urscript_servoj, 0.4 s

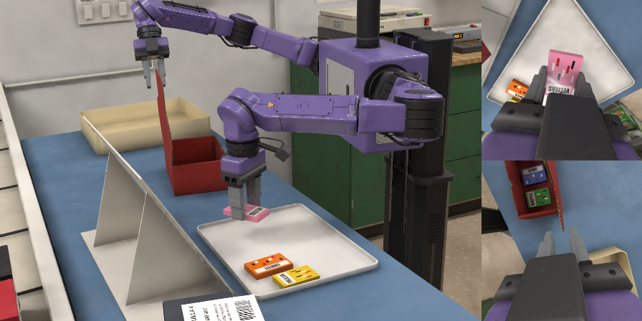R joints 112 36 84 63 -18 -113 -21, 602 -181 1111, 0 42 -91, 100 -2 -1, 29. L joints 114 72 70 100 -46 -111 15, 491 388 953, 0 0 -100, -74 -67 0, 48. Torso joints 699. Base. Camera 749 1532 1481, -20 -92 -34, -97 23 -5
servoj([1.9595, 0.6316, 1.4737, 1.0967, -0.3156, -1.9726, -0.3624]) # right
rq_move(175) # right
servoj([1.9867, 1.2574, 1.2158, 1.7502, -0.8060, -1.9401, 0.2690]) # left
rq_move(124) # left
set_torso([0.699])
set_base([0.000, 0.000, 0.0000])

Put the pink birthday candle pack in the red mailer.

servoj([1.9607, 0.6295, 1.4736, 1.0939, -0.3139, -1.9748, -0.3612]) # right
servoj([2.0737, 1.0337, 1.2103, 1.7406, -0.6663, -1.9643, 0.6927]) # left
rq_move(150) # left
set_base([0.000, 0.000, -0.0001])
